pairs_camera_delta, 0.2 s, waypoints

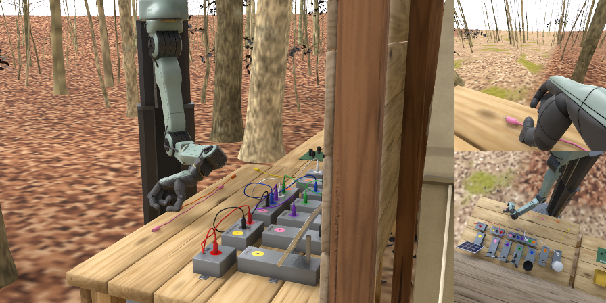R -222 206 1675, -26 91 -31, -93 -14 35, 13, tips 22 33 129, 23 79 131, 8 53 89, -13 49 80. Base. Camera 625, -2 -97 -23

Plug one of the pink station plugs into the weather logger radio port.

position x=-12 y=+36 z=-28 grip=-1 thumb thumb_x=+0 thumb_y=+0 thumb_z=+0 index index_x=+0 index_y=+0 index_z=+0 middle middle_x=+0 middle_y=+0 middle_z=-1 ring ring_x=+0 ring_y=+0 ring_z=+0 | base forward=+1 left=+0 turn_left=+0.0
